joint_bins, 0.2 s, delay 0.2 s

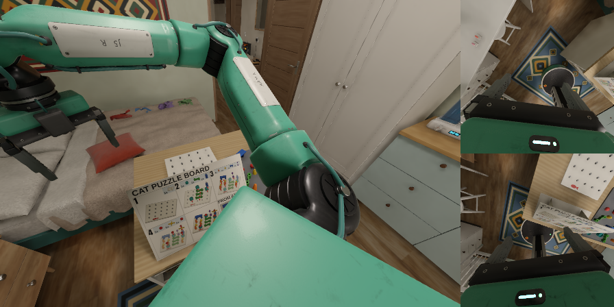R joints 117 30 -89 105 -64 97 -103, 495 -82 466, 0 0 -100, 0 -100 0, 110. L joints 141 67 -125 99 110 -100 28, 519 462 447, 0 0 -100, 0 -100 0, 110. Torso joints 737. Base. Head -55 43. Camera 102 -66 696, 42 -60 -68, -82 -57 0

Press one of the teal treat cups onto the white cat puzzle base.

130 134 130 131 130 131 128 255 128 128 128 128 128 128 128 255 128 128 128 128 128 128
